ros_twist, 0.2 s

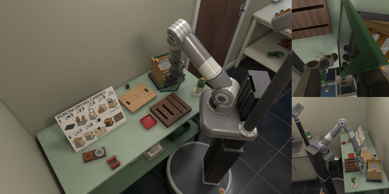R 290 -411 147, -13 -24 -96, 57 -81 12, 13, tips 0 -19 176, 30 18 178, 0 17 178, -30 17 178. Base. Camera 372 781 1357, 9 -63 -77, -99 -12 -1

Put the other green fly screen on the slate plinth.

twist: {linear: {x: -0.007, y: -0.015, z: 0.046}, angular: {x: 0.21, y: -0.26, z: 0.01}}
gripper: {position: 0.014}
thumb: {thumb_x: 0.000, thumb_y: 0.000, thumb_z: 0.000}
index: {index_x: 0.000, index_y: 0.000, index_z: 0.000}
middle: {middle_x: 0.000, middle_y: 0.000, middle_z: 0.000}
ring: {ring_x: 0.000, ring_y: 0.000, ring_z: 0.000}
cmd_vel: {linear: {x: 0.000, y: 0.000}, angular: {z: 0.00}}
